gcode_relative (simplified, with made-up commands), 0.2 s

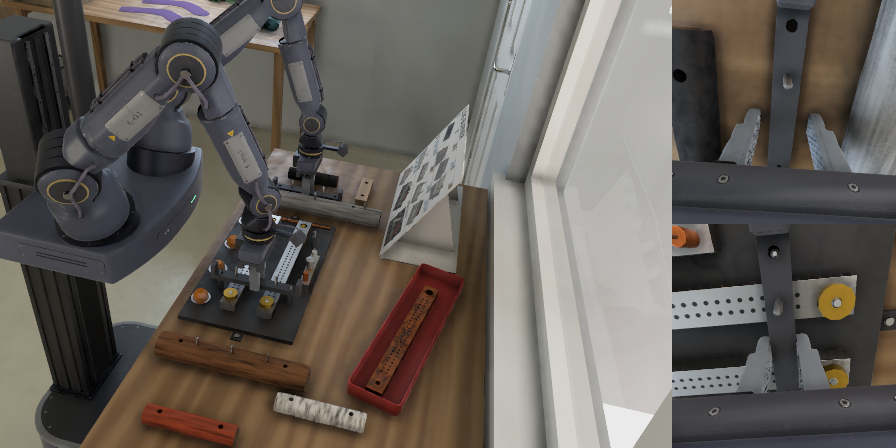R 391 -100 46, 0 0 -100, 0 -100 0, 22. L 390 353 2, 0 0 -100, 0 -100 0, 43. Base. Camera 686 -1027 910, -12 80 -58, 97 21 9

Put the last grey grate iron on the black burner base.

T1 G91 G1 X0.0 Y0.0 Z0.0 A0.0 B0.0 C0.0 S0.0
T2 G91 G1 X-0.4 Y-0.6 Z-0.3 A0.0 B0.0 C0.0 S2.8
